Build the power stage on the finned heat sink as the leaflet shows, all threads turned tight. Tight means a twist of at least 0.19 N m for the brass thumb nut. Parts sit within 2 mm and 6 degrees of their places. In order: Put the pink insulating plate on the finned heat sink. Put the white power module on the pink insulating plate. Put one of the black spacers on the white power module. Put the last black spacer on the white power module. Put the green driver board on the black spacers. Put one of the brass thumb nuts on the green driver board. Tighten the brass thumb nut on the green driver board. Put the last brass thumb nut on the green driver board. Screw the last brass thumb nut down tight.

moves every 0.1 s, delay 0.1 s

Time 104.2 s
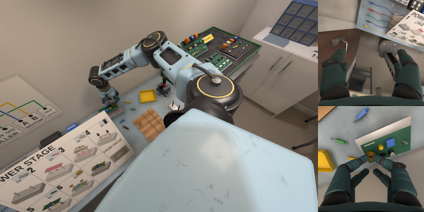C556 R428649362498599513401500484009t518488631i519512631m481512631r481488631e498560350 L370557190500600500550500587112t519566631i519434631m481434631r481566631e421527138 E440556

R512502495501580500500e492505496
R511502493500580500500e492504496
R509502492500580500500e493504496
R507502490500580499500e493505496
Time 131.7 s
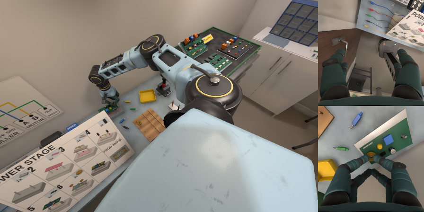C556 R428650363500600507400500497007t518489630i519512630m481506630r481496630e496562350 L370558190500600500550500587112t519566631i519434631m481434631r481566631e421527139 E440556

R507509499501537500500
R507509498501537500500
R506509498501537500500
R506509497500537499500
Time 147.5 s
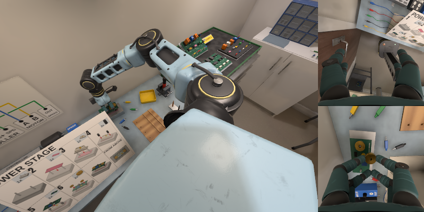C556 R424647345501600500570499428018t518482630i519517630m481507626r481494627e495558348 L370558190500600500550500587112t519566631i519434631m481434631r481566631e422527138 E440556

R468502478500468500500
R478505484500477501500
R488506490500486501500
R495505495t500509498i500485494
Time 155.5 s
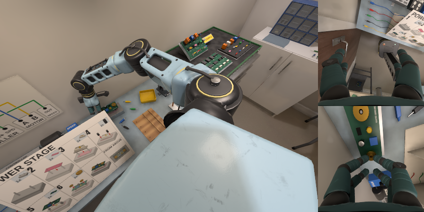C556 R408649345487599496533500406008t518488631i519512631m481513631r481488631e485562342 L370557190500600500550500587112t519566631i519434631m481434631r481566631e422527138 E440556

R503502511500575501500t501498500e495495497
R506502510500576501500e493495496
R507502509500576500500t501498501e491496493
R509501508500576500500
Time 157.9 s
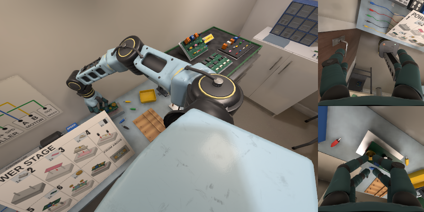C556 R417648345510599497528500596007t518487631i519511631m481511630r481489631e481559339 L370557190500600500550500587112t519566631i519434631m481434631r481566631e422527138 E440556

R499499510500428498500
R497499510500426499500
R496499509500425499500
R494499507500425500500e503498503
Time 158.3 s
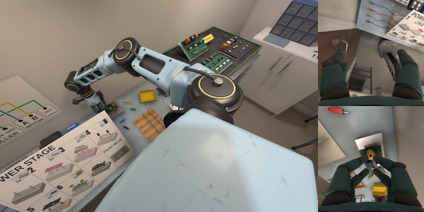C556 R417648349512599506453500589009t518487631i519512631m481512631r481488631e479559337 L370557190500600500550500587112t519566631i519434631m481434631r481566631e422527138 E440556

R493499506500425500500e504497504
R492499503500425500500e506498505
R492500501500425500500e505498505
R491500500500425500500
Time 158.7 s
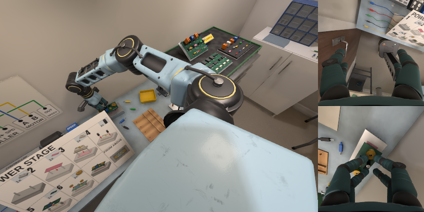C556 R414648351504599513403500525009t518487631i519513631m481512631r481488631e480558339 L370557190500600500550500587112t519566631i519434631m481434631r481566631e422527138 E440556

R491500498500425500500
R492499495500425501500
R494499493500425501500e508504506
R495499492500425501500e505504504
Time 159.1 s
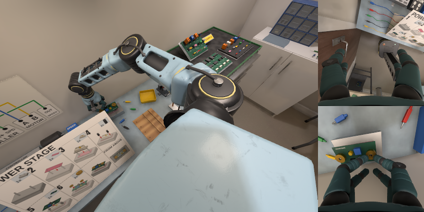C556 R410648350493599511416500445009t518487631i519513631m481512631r481488631e483559341 L370557190500600500550500587112t519566631i519434631m481434631r481566631e422527138 E440556

R497499491500425501500e504505503
R499499490500426500500e502506501
R501500490500425500500
R503500490500425501500
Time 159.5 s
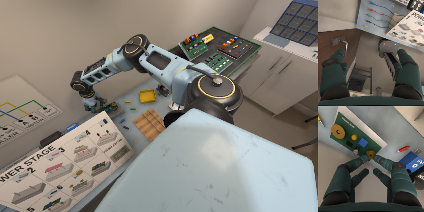C556 R408648347487599502483500401009t518487631i519513631m481512631r481488631e485560342 L370557190500600500550500587112t519566631i519434631m481434631r481566631e422527138 E440556

R505500491500427501500
R506500493500437501500
R505499494500449501500e495503496
R504499496500467500500e495502496
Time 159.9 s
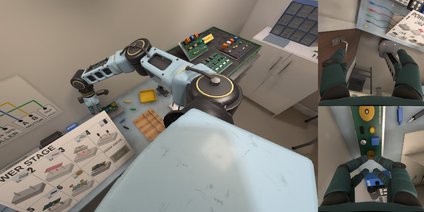C556 R409648344489599492559500419009t518487631i519513631m481512631r481488631e486563342 L370557190500600500550500587112t519566631i519434631m481434631r481566631e422527138 E440556

hold
hold
hold
hold
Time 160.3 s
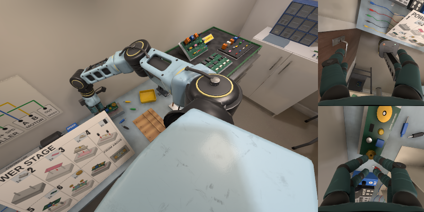C556 R410648343492599489579500439009t518487631i519513631m481512631r481488631e485563342 L370557190500600500550500587112t519566631i519434631m481434631r481566631e422527138 E440556

hold
R501503500
R501506500500502500500
R500506501500512500500
R499503502500525500500
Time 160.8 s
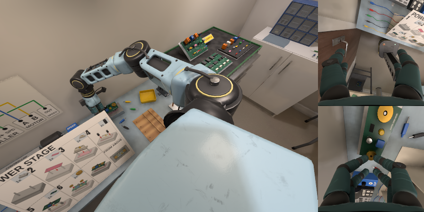C556 R410649343492599489579500438009t518487631i519513631m481512631r481488631e485563341 L370557190500600500550500587112t519566631i519434631m481434631r481566631e422527138 E440556

R498502504500543501500
R497502507500558501500e499494501
R498501509500568501500i500500501
R499501510500573500500
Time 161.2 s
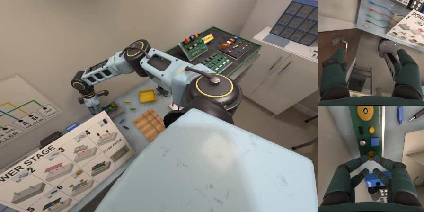C556 R409649345488599495542500409009t518487631i519512630m481512631r481488631e485563342 L370557190500600500550500587112t519566631i519434631m481434631r481566631e421527138 E440556

R501501510500575500500
R503502511500575501500t501501501e493494497
R505502510500575501500i500501501
R507502510500576501500
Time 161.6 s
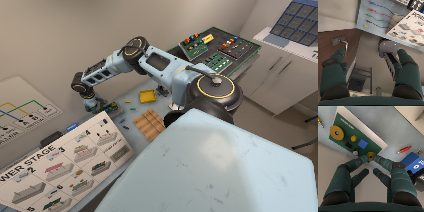C556 R409649348488599505463500407008t519487631i519512631m481512631r481488631e484561342 L370558190500600500550500587112t519566631i519434631m481434631r481566631e421527138 E440556

R508502508500576500500
R510502506500576500500e490498492
R511502503501576500500
R512502501501576500500t500500499
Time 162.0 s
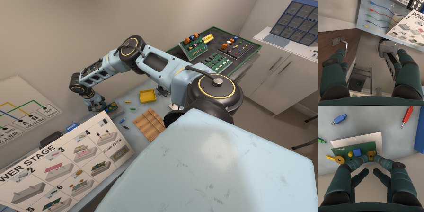C556 R411649351496599512406500465008t519488632i519512631m481512631r481488631e482559340 L370557190500600500550500587112t519566631i519434631m481434631r481566631e421527138 E440556

R512502499501576500500
R511502497501576500500t500499499e492504491
R511502496501576500500i500502501e493505492
R510502495501576500500i500503501e493504492
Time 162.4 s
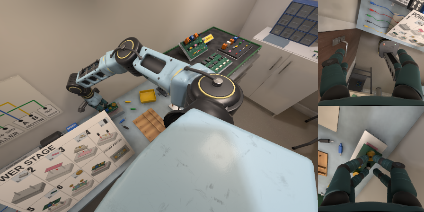C556 R414649350506599512411500545007t519488631i519511631m481512631r481488631e480560338 L370557190500600500550500587112t519566631i519434631m481434631r481566631e422527138 E440556

R509502493500576500500e493504493
R508502492500576500500i500504501
R506502490500576501500t500500501
R504502490500574503500i500504501
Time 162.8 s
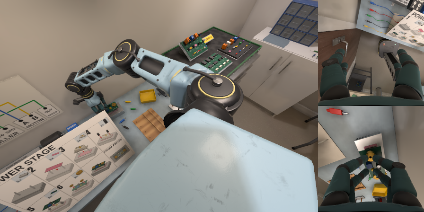C556 R417649348513599504474500596008t519487630i519511631m481512631r481488631e478560337 L370557190500600500550500587112t519566631i519434631m481434631r481566631e422527138 E440556

R503502491500564504500i500504501
R502502493500551504500i500504501e506497506
R502499495500533503500t500499501
R502496498500516501500
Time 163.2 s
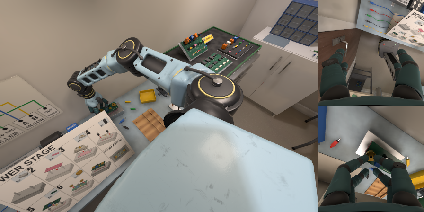C556 R417649345508600497539500592010t519488631i519514631m481512631r481488631e480560339 L370557190500600500550500587112t519566631i519434631m481434631r481566631e421527138 E440556

R502495501500496499500i500501501
R502496503499478498500i500498500
R502497506499458496500
R502498508499442495500t500501499
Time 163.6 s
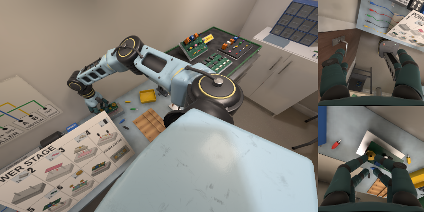C556 R417648345509600497534500594012t519487632i519515632m481512631r481488631e481559339 L370558190500600500550500587112t519566631i519434631m481434631r481566631e422527138 E440556

R501499509500432496500e490502491
R499499509500428497500
R498499510500426499500
R497499509500425500500
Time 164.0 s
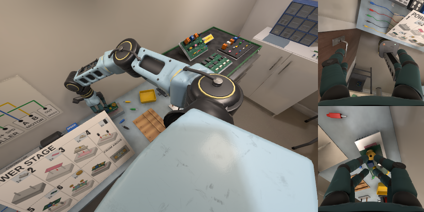C556 R417648348513599505463500593009t519488631i519513632m481512631r481488631e479560337 L370558190500600500550500587112t519566631i519434631m481434631r481566631e422527138 E440556

R495499508500425500500e504497504
R493499506500425500500e504497504
R491499504500425500500e505498504
R491499501500425500500e505499505
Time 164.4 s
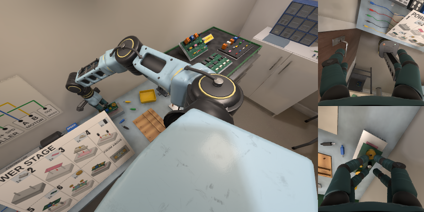C556 R414648351505599513406500535009t519488631i519513632m481512631r481488631e480559338 L370557190500600500550500587112t519566631i519434631m481434631r481566631e422527138 E440556

R491499499500425500500e508501506
R492500497500425501500e506501506
R493500496500425501500
R493500494500426501500
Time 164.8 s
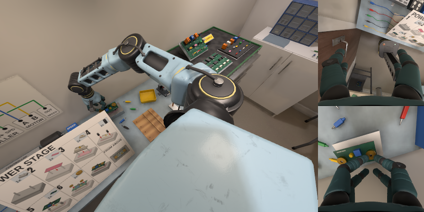C556 R411648350494599512411500454009t519488631i519513632m481512631r481488631e482558340 L370557190500600500550500587112t519566631i519434631m481434631r481566631e422527138 E440556

R495500492500426500500
R496499491500425500500e506506502
R499499490500425500500e502506501
R500499490500425501500e502506500
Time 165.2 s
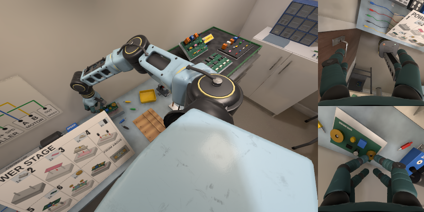C556 R409648348487599504473500404009t519488631i519513632m481512631r481488631e485560342 L370557190500600500550500587112t519566631i519434631m481434631r481566631e422527138 E440556

R503499490500425501500e500507499
R505500490500427501500
R506500492500436501500
R505500494500449501500
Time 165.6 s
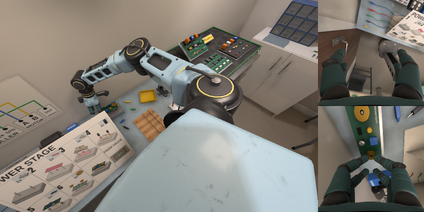C556 R409648344488599493552500414009t519488631i519513632m481512631r481488631e486562342 L370558190500600500550500587112t519566631i519434631m481434631r481566631e422527138 E440556

R504503497500468500500
R503505498500485500500
R501505500500505500500
R499503502500522500500
